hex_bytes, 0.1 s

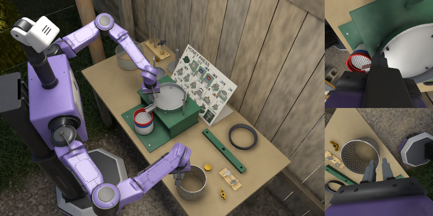R 57 1211 509, 0 100 0, -100 0 -10, 22. L -76 1234 974, 1 100 0, 99 -1 13, 5. Base. Camera 1394, -1 80 59, 100 1 0

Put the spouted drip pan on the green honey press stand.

800800800800800800C568018028098127FF7FFD01800800800
